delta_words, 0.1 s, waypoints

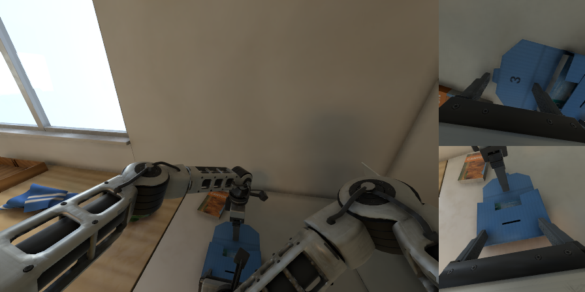R 32 483 223, 13 73 67, 98 0 -18, 108. L 65 507 402, -1 100 -4, -18 -5 -98, 90. Base. Camera 533, 0 41 91, 100 0 0

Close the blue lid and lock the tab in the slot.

R down 6 near 1 tipnear 2 open 1 L left 1 down 12 away 1 tipaway 0 B500500500
